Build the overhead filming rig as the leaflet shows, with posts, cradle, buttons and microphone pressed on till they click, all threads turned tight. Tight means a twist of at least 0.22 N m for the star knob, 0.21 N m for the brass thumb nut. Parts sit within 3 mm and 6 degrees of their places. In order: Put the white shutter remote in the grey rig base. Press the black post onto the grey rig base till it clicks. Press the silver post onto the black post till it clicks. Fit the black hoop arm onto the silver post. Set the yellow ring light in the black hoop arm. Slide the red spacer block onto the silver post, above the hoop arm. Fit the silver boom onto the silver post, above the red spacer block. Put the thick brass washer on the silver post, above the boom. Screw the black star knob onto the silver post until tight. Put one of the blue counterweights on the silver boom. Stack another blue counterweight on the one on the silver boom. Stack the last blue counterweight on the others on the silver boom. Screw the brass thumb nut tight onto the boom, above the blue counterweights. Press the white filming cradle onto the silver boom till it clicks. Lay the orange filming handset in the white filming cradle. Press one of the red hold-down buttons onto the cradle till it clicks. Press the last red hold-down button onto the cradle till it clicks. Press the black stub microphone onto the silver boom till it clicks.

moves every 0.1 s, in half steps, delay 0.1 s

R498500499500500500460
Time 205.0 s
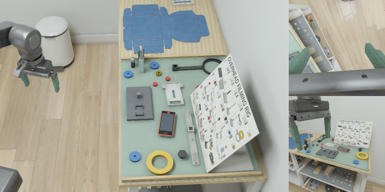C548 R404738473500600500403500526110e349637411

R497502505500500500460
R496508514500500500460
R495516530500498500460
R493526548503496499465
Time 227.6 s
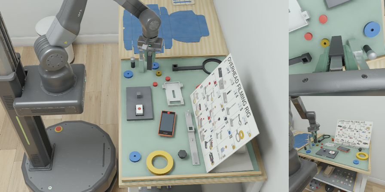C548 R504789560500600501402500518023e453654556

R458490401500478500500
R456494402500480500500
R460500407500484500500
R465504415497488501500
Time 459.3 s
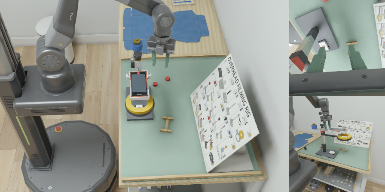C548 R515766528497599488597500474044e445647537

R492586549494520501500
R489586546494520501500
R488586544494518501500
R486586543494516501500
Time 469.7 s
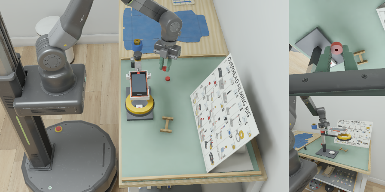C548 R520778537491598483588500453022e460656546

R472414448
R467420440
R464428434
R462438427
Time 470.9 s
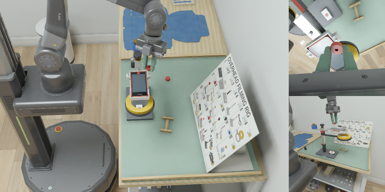C548 R502744501490598482588500452022e430640529

hold
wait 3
R498500503
hold
hold
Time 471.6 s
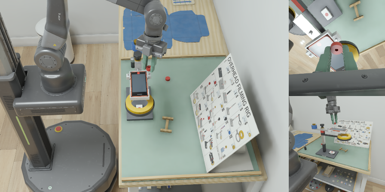C548 R502744501490598482588500452022e430640529

hold
R498508499
R498520499501500498500
R498524499
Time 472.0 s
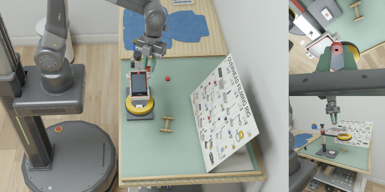C548 R502745501490598482588500452022e430641529

R497522501
R499518502
R497514501
R497510501
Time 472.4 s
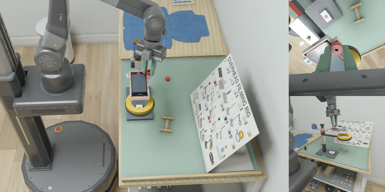C548 R502750501491598483588500452022e433641529

R497510501500500500500
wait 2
R497502501
R497496501
R498494499
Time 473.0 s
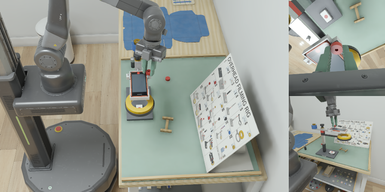C548 R502750501491598483588500452022e432641529

hold
hold
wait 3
R497504501
R498508499
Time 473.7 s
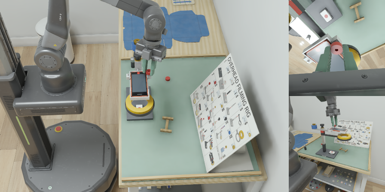C548 R502749501491598483588500452022e432641529

R500508500
R500510500
hold
hold
R498504499
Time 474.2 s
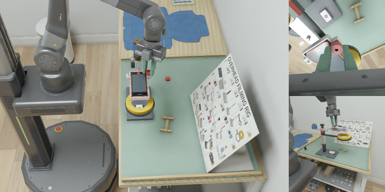C548 R502750501491598482588500452022e433641529

R497496501
hold
R500496500
R500498500
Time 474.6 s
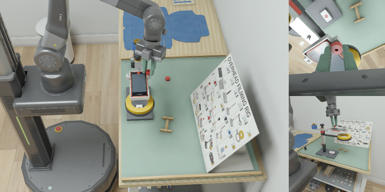C548 R502749501491598483588500452022e432641529

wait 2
R499500502
R499500504
R499502504
R499506502
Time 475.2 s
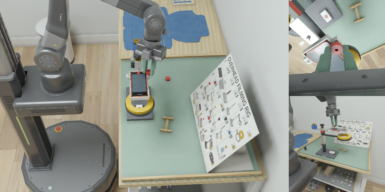C548 R502749501491598483588500452022e432641529

R500508500
R498510499
hold
R497510501499500502500
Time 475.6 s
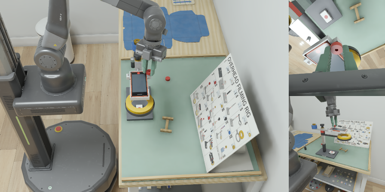C548 R502750502491598482588500452022e433641529

hold
hold
R497504501
R497498501
R498496499
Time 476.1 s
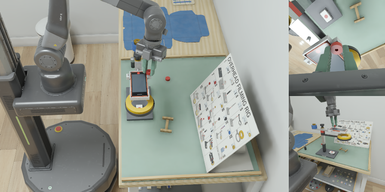C548 R502750502490598482588500452022e433641529

hold
hold
R499498502
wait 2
R498500499
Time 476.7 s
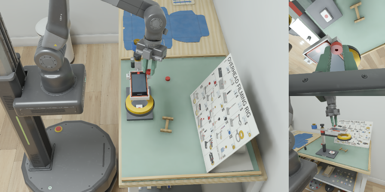C548 R502749502490598482588500452022e433641529

R498500496
R498502496
R498506499
R498508499
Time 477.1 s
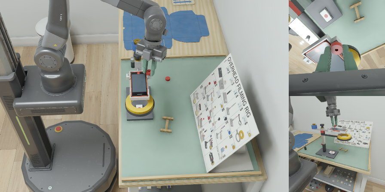C548 R502750501490598482588500452022e433641529

R497510501
hold
R497510501500500500500
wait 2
R497504501
R497498501
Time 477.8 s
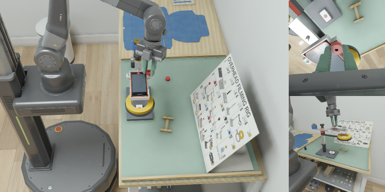C548 R502750501491598482588499453022e433641529

R500496500
R500496500
hold
hold
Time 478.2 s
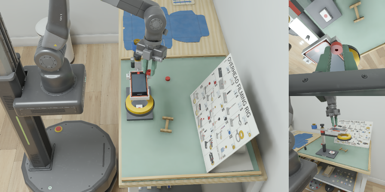C548 R502749501490598482588500453022e433641529

R496498499
R493500500
R494504501
R497506501
R500508500
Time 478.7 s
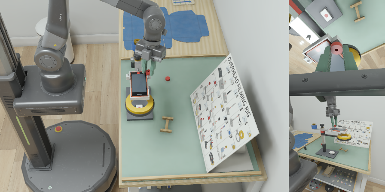C548 R501750501490598482588500452022e432641529

R500510500
hold
hold
R499504502
R499496502
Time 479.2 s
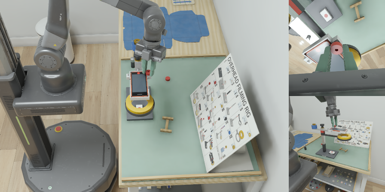C548 R501750501491598482588500453022e433641529

hold
R498496499
hold
hold
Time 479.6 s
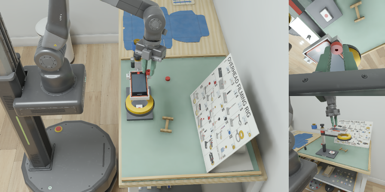C548 R502749501490598482588500453022e432641529

R500500500
R501500498
R501502498
R498506499
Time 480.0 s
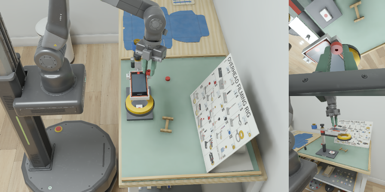C548 R502749501490598482588500453022e432641529

R497508501
R497510501
hold
hold
R497504501
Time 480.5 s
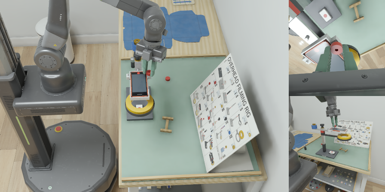C548 R502750501491598482588499453022e433641529

R497496501
hold
hold
hold
R497498505
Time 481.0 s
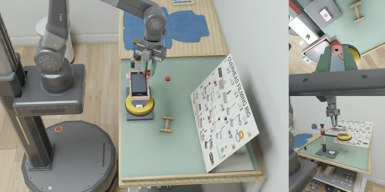C548 R502749501490598482588500453022e433641529

R496498509
R497502508
R499506502
R498508499
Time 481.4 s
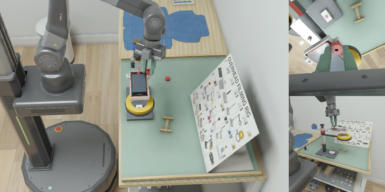C548 R502750502490598482588500452022e432641529

R498510499
hold
hold
R497504501
R497496501
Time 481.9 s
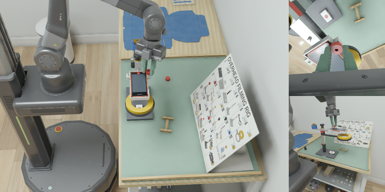C548 R502750502491598482588500453022e433641529

hold
R500496500
hold
hold
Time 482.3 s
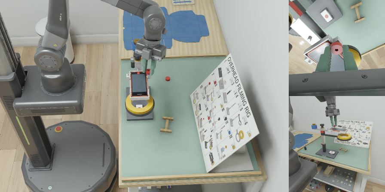C548 R502749502490598482588500452022e432641529

R498500496
R497500493
R496502495
R497506498
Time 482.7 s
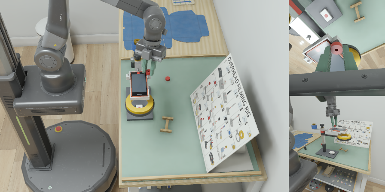C548 R502749501490598482588500453022e432641529

R497508501
R499510502
hold
hold
R497504501
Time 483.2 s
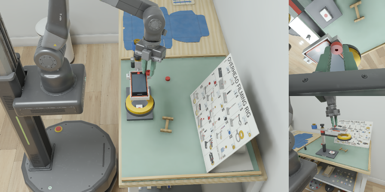C548 R501750501491598482588499453022e433641529

R497498501
R499496502
hold
hold
